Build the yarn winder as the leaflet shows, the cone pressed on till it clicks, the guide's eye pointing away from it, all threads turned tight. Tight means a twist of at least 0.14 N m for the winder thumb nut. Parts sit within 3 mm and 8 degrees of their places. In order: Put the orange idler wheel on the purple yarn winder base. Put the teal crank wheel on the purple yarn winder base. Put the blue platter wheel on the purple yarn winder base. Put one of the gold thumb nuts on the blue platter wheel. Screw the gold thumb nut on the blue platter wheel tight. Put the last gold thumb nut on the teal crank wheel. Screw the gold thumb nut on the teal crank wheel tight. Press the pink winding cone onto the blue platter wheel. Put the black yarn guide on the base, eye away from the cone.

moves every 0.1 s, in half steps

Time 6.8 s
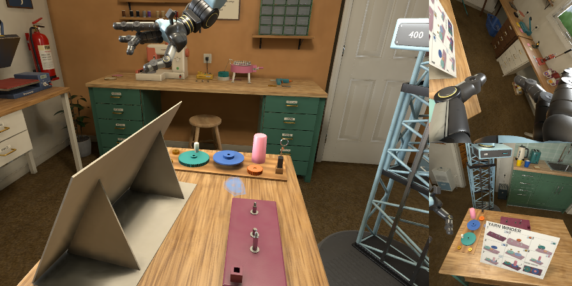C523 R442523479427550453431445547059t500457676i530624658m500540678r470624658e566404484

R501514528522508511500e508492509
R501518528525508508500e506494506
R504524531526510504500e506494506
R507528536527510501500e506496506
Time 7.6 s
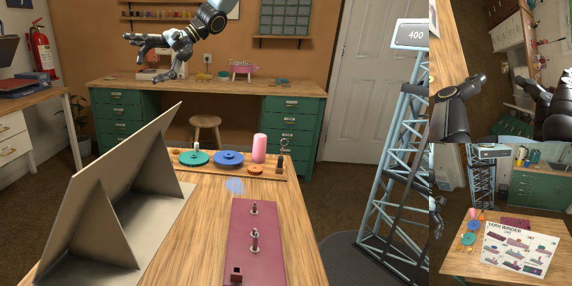C523 R446535495423561483437429531059t500457676i530624658m500540678r470624658e568403488

R535548539529508482500e502500507
R544552534526504479500e503500505
R552552528523502476500e503500505
R556550521522500473500e503500505
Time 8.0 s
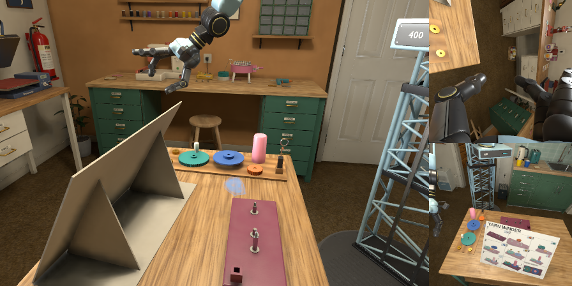C523 R455546503432573498428433520059t500457676i530624658m500540678r470624658e568403490

R561550514518498470500e503500505
R566550505515494469500e503502505
R570546500511492468500
R572542492509490467500e503500509
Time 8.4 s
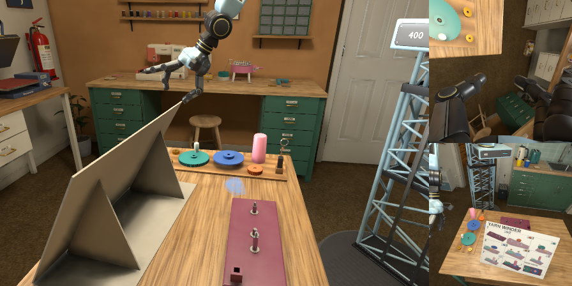C523 R469557505448586504415448510059t500457676i530624658m500540678r470624658e569404492

R575540485504490468500e502500507
R578538475501486466500e502502507
R577534471498484468500e503504509
R573526465496484469500e503502509
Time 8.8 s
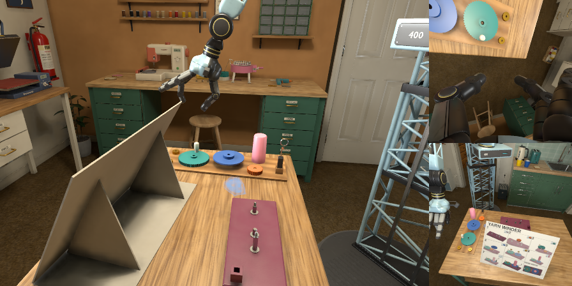C523 R485565501468595502405468501059t500457676i530624658m500540678r470624658e570404493

R572522461493484470500e501504509
R571518458491482472500e503504511
R568512455485482474500e504504512
R565508452483482475500e503504511
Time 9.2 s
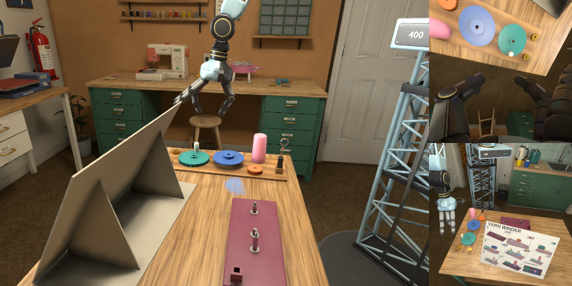C523 R500569491488599493401487490059t500457676i530624658m500540678r470624658e570404494

R561504451482482477500e503504511
R557500449481482481500e503504509
R553494448480482483500e503504509
R549490449480482485500e503504509
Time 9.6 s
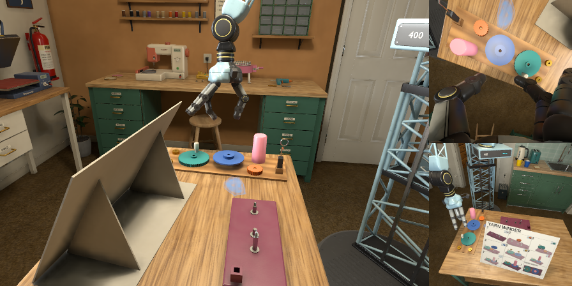C523 R513570480503598479403499477059t500457676i530624658m500540678r470624658e571404496

R544488451480484485500e501504509
R539488454479486487500e501506509
R535486457480486489500e501504509
R532486460482488492500e501504509
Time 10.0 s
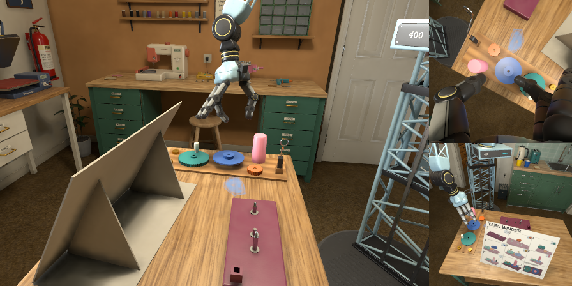C523 R522567470515593467406503466059t500457676i530624658m500540678r470624658e571404497

R527484463481490494500e502504507
R524486466481490494500e502504507
R521486469483490494500e500504506
R520486473487492496500e500504506
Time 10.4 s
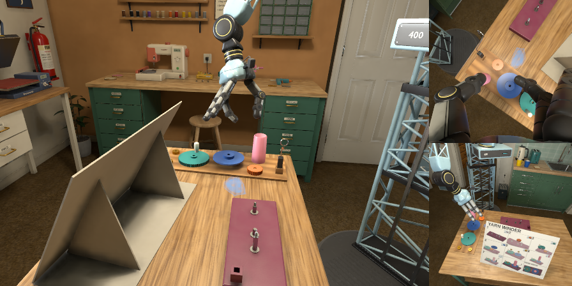C523 R527564462521588457409502459059t500457676i530624658m500540678r470624658e572405498

R516486476489494496500e501502504
R513488479489496496500e501502504
R509490484491496497500e501502503
R506494489494496498500e499504502
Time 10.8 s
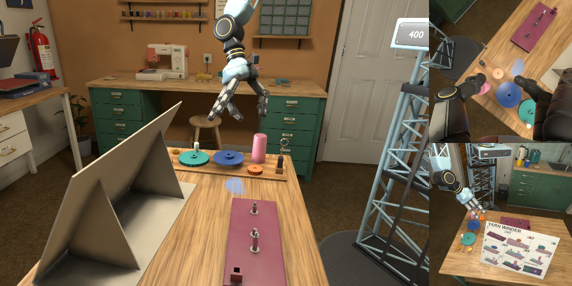C523 R530561458525584452411501455059t500457676i530624658m500540678r470624658e572405498

R504496493496498501500e501502503
hold
R503500499498500499500
hold
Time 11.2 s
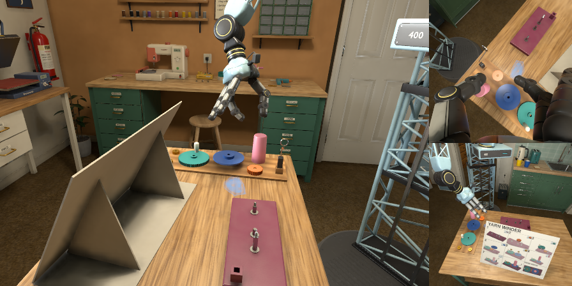C523 R531561457525583450411500454059t500457676i530624658m500540678r470624658e572405499

hold
hold
R510498489507498504500
R520500479516498509500
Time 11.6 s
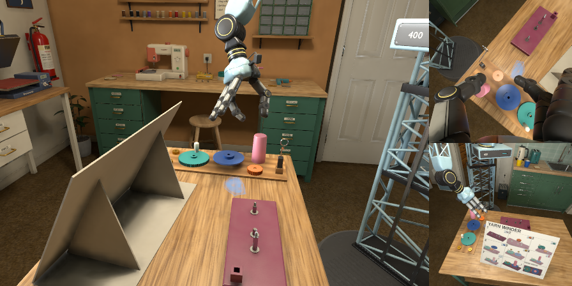C523 R532561456524585453412500453059t500457676i530624658m500540678r470624658e572404498

R522502473527496515500
R518510478532494517500
R514524484534494518500
R511536487534494520500
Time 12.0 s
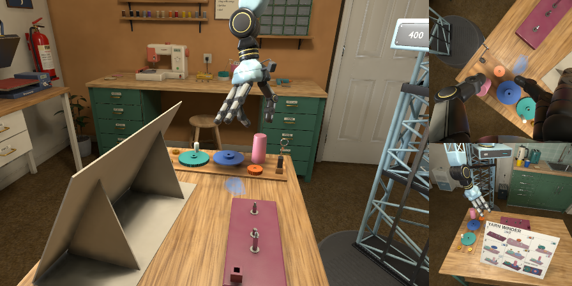C523 R535565452515595473413500451059t500457676i530624658m500540678r470624658e571395482

R510546489534492520500e473492398
R508556490534492520500e466508394
R504564493530494516500e460524387
R504570495527496515500e457540382
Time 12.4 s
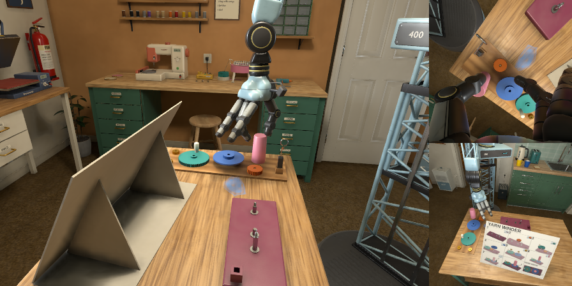C523 R536577451504600494415500447059t500457676i530624658m500540678r470624658e565396463

R503572497520496511500
R503572497
R500570500
R501568503
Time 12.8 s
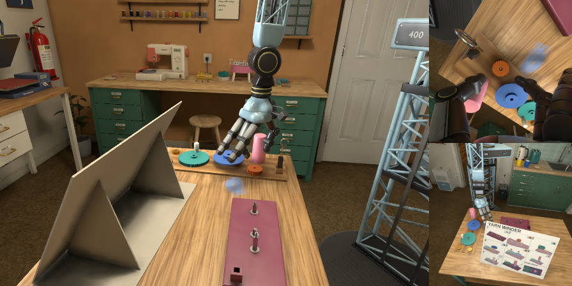C523 R536592451501600500416501446059t500457676i530624658m500540678r470624658e557408451

R500554500
R503534499
R500516500
hold
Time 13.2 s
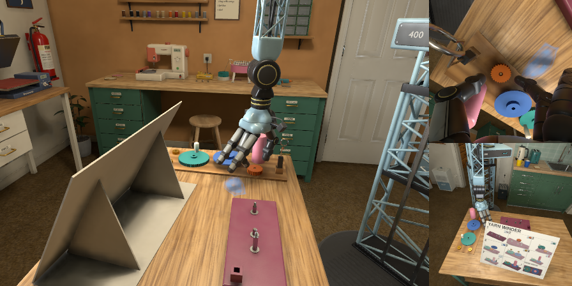C523 R536598451500600500416500446059t500457676i530624658m500540678r470624658e553415450

hold
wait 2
R500500500
R500504500
R501508498
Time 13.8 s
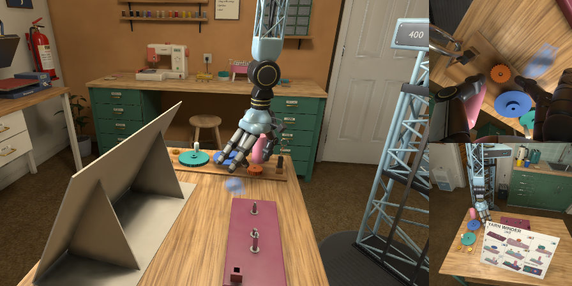C523 R536599451500600500416500446059t500457676i530624658m500540678r470624658e553415450

R501510498
R500510500
R500510500
R500510500
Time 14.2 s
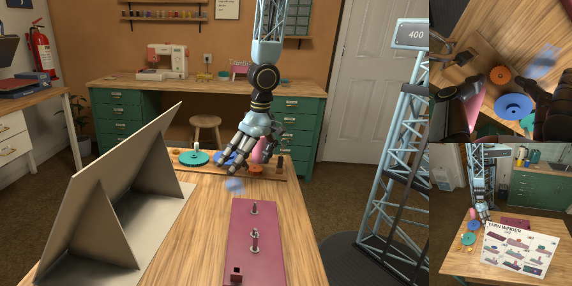C523 R536601450500600500416500446059t500457676i530624658m500540678r470624658e552417450

R500510500
R500510500
R500510500
R500510500
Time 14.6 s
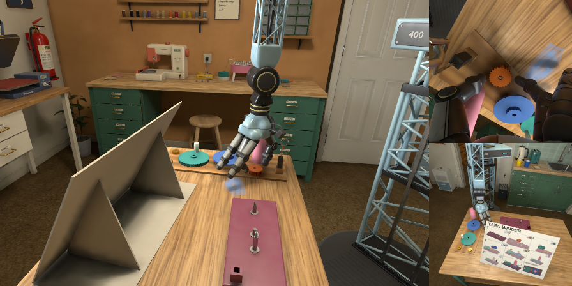C523 R536603450500600500416500446059t500457676i530624658m500540678r470624658e551420449

R500510500
R500510500
R500510500
R500508500
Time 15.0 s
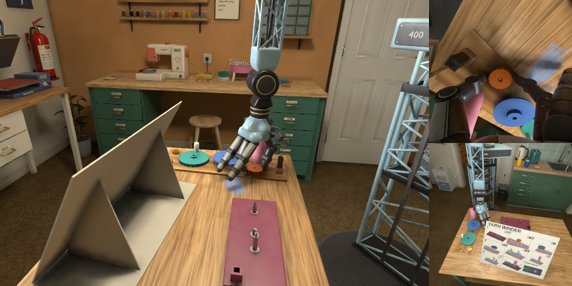C523 R536605450500600500416500446059t500457676i530624658m500540677r470624658e550422449

hold
R502500501
Rm500501501
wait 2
Rm500500501
hold
R500500500500500500500t500503500i500501499m500497500r500501499
Rt500506500m500494500
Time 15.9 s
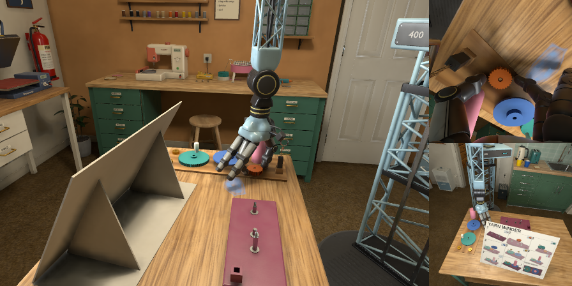C523 R536605450500600500416500446057t500458676i530624658m500539678r470624658e550422450

R500502500t500509500
Rt500505500m500495500
Rt500505500m500495500
Rt500499500m500495500
Rt500501500m500499500
Rt500505499i500500499m500493498r500500499
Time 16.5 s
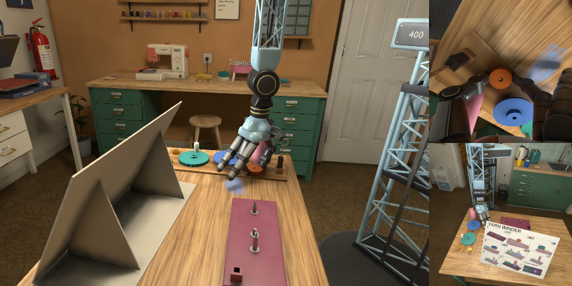C523 R536605450500600500416500446048t500464676i530623659m500535678r470623659e550422450

Rt500510498i500497503m500486496r500497503
Rt500512497i500493506m500482495r500493506
Ri500492506r500492506
Rt500512497i500492506m500483496r500492506
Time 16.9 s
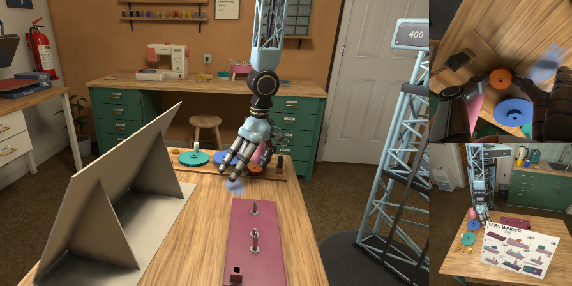C523 R536605450500600500416500446044t500465676i530614666m500533677r470614666e550422450

R501494498i500493505r500493505
R501480498i500493505r500493505
R494468500500504500500i500494504r500494504
R480460502500514500500
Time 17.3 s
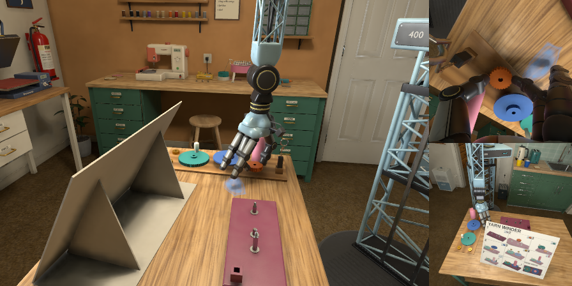C523 R536600450500600500415500448044t500465676i530606671m500533678r470607671e551418449

R467460485500522500500i500499500r500499500
R461462451498528499500i500499500r500499500
R463466416500530500500i500498501r500498501
R472476396500528500500i500495503r500495503
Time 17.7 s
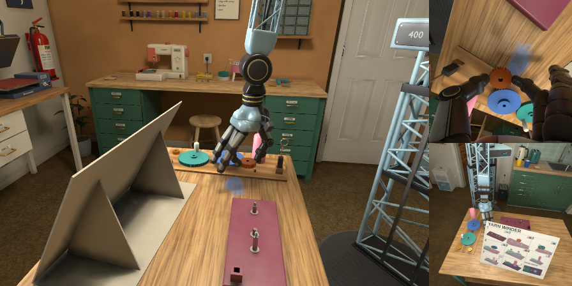C523 R528593439500600500406500466044t500465676i530604672m500533678r470604672e554412442

R478486387500526500500
R481490386500524500500
R485490386500522500500
R489492382499524502500
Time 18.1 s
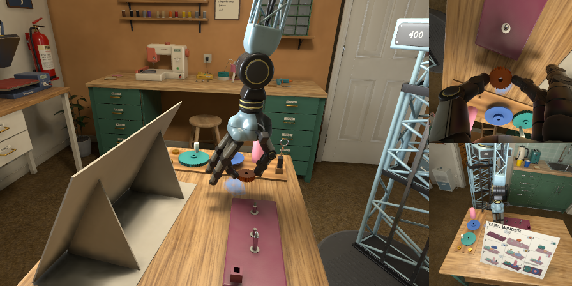C523 R524591415500600500401500483044t500465676i530600674m500533678r470600674e557412421

R496492387499526502500
R499492394500528500500
R505492403500532500500
R509494410500536500500
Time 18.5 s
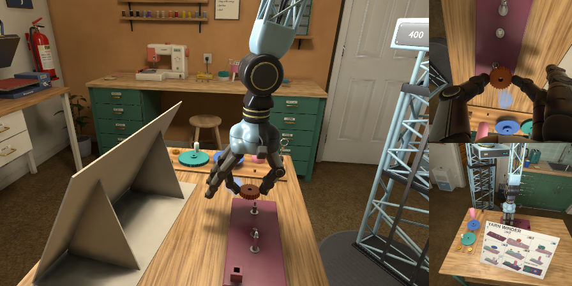C523 R524589393500600500400500506044t500465676i530600674m500533678r470600674e563412402

R514496414500538500500
R516500413500538500500
R513508418500536500500
R502520437502536501500
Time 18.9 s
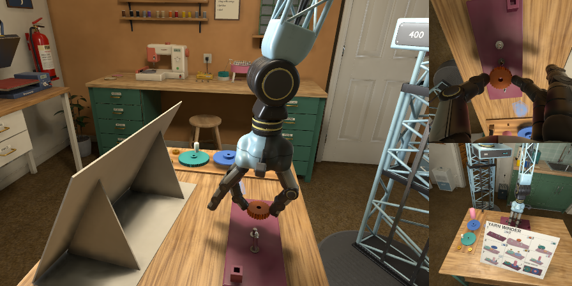C523 R527590376500600500406500533044t500465676i530600674m500533678r470600674e571414385

R494530460502532501500
R493532483499522502500
R496526494499510502500
R497512501
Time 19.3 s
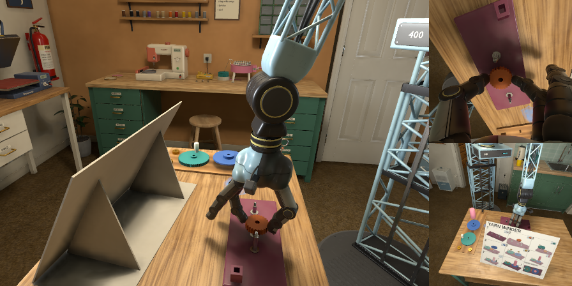C523 R526596372500600500411500546044t500465676i530600674m500533678r470600674e572421378

hold
hold
hold
hold
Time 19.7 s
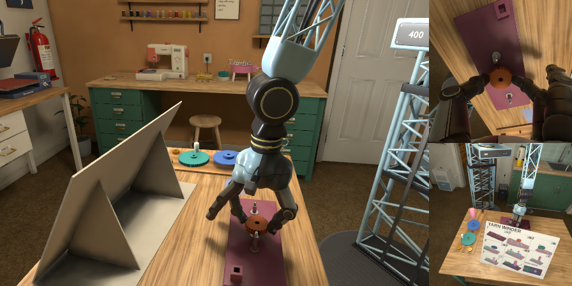C523 R526596372499600500411499545044t500465676i530600674m500533678r470600674e572421378

R500500500500502500500
hold
hold
hold
R496502501501500498500
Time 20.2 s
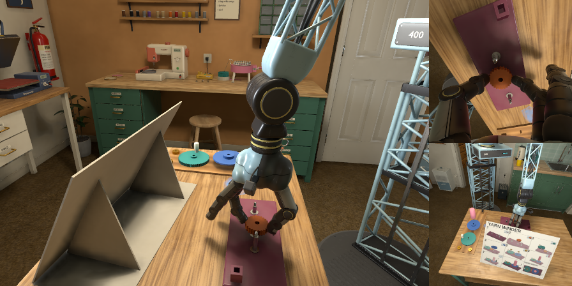C523 R526596372500600500411500546044t500465676i530600674m500533678r470600674e572421378

R494504500
R496508501
R499508502
R502510501
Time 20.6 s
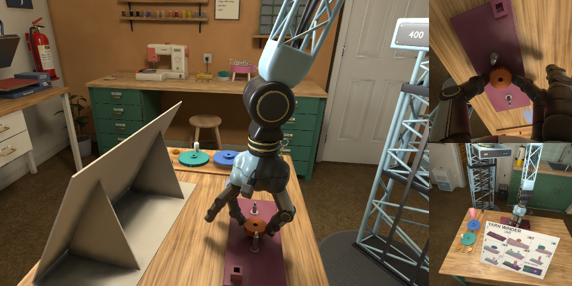C523 R525598372500600501411500546044t500465676i530600674m500533678r470600674e571423378

R500510500
R500510500
R500510500
R502510501
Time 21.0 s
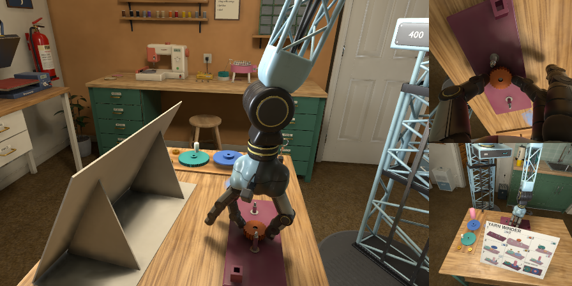C523 R525600372500600501411500546044t500465676i530600674m500533678r470600674e571425378

R500510500
R500510500
R500510500
R500500500
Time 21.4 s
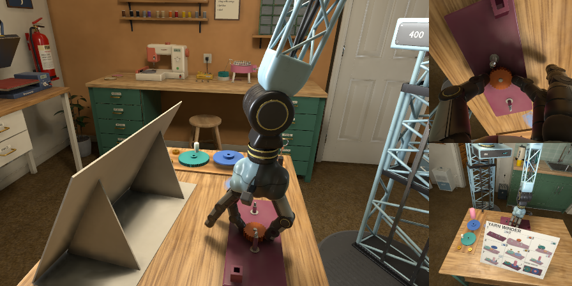C523 R525601372500600501411500546044t500466675i530600674m500533678r470600674e570427377

hold
R500500500
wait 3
Rt500509498m500486497
Rt500504499m500494499
Rt500499500m500501500
hold
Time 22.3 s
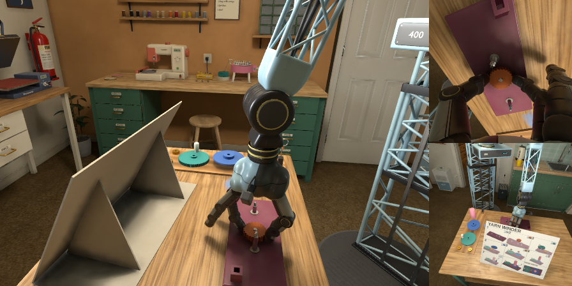C523 R525601372500600501411500546047t500465675i530600674m500535678r470600674e570426378

Rt500499500
Rt500499500m500501500
Rt500497500m500502500
Rt500494500i500507496m500505500r500507496
Rt500494500i500513491r500513491
Rt500496500i500514491m500503500r500514491
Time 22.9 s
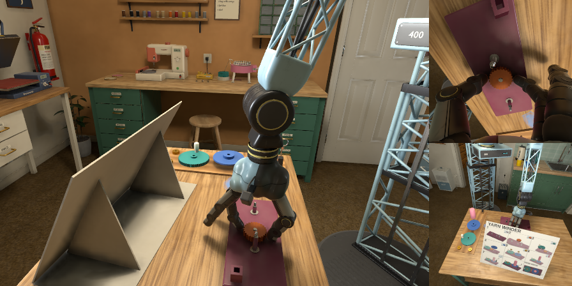C523 R525601372500600501411500546056t500460675i530606671m500539678r470606671e570426378

Ri500513490r500513490
R500498500i500512491r500512491
R500496500i500509493r500509493
R500480500i500506495r500506495
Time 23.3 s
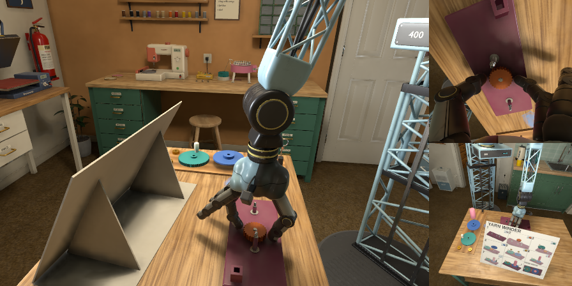C523 R525601372500600501411500546058t500458675i530622659m500540678r470622659e570426378

R499462502498500499500
R495440515494506506500
R491430533488512511500
R485438552487514513500
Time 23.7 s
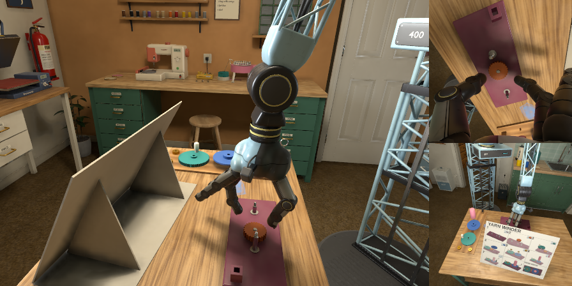C523 R524590375496600496413498550058t500458675i530624657m500540678r470624657e571415385

R480460567488512511500
R477476570489512509500
R475486574489510507500
R477492575492510506500
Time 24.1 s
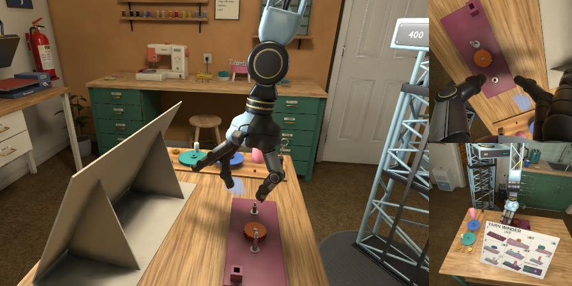C523 R519583389488599489418496557058t500458675i530624657m500540678r470624657e564407408

R477498575492510506500
R477500570491508508500
R476500572491508508500
R477500570491508508500
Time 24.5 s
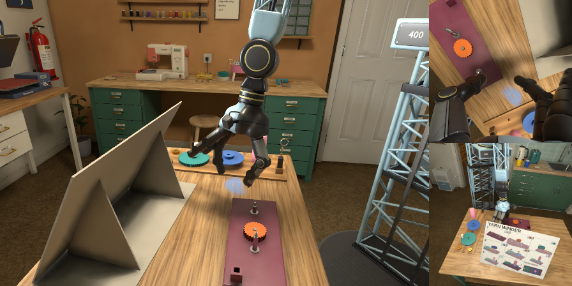C523 R514583404482597485422495562058t500458675i530624657m500540678r470624657e558407432

R476500572489510507500
R475500574489510509500
R473500580489510509500e499518635
R472500583489510509500e506520626
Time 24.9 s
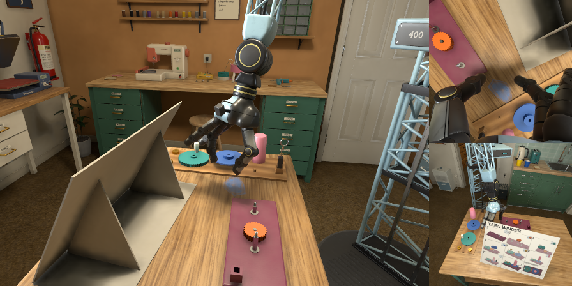C523 R510583417476595481426495567058t500458675i530624657m500540678r470624657e556409458

R471500587488512511500e512522628
R468502595488512511500e518528635
R466500601487512513500e527532635
R466502601487512513500e534534633
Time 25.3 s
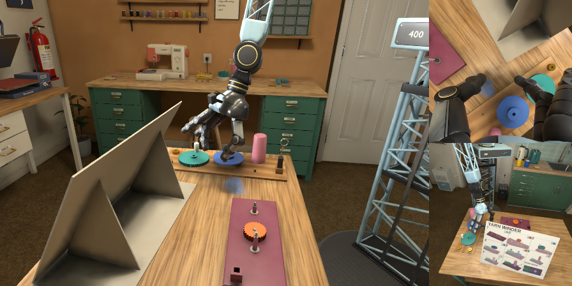C523 R502583439466591476433495574058t500458675i530624657m500540678r470624657e560414484

R470500597487514513500e539538629
R467500599488514511500e547542630
R466502601488512511500e554550630
R466504602488510511500
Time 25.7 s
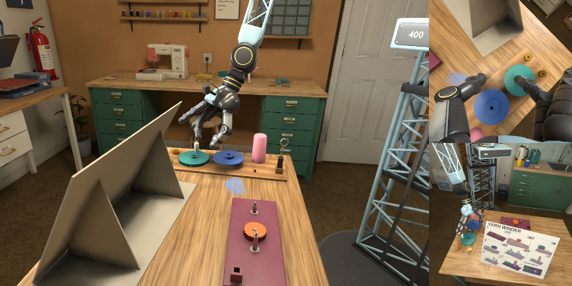C523 R495583459457586472440496580058t500458675i530624657m500540678r470624657e569422510

R465508604488512511500
R470520596487514513500
R476532578487514515500
R485538552487512513500
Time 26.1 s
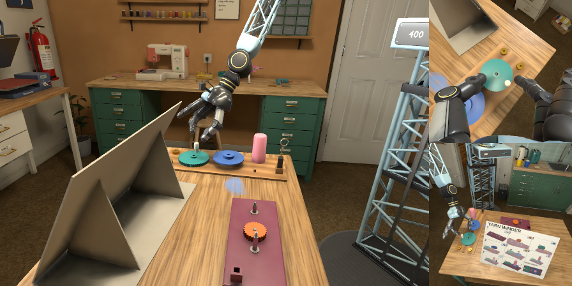C523 R488587479448580469448499585058t500458675i530624657m500540678r470624657e582438533

R492536525491508508500
R499526504496504505500
R501512496
hold
